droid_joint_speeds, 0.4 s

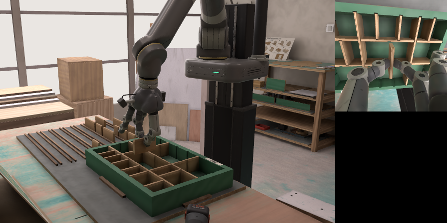R joints -34 47 -23 97 3 50 93, 603 130 141, -3 -12 -99, -20 -97 12, 2, tips 0 -13 175, 30 103 174, 0 12 177, -30 94 176. Torso joints 866. Base. Camera 1335 907 502, -71 -66 -25, -68 73 0

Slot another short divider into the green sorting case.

[-0.01, 0.06, 0.01, -0.02, 0.01, -0.03, 0.01, 1.00, 0.000, 0.000, 0.000, 0.000, 0.000, 0.000, 0.000, 0.000, 0.000, 0.000, 0.000, 0.000, 0.000, 0.000, 0.000, 0.000]
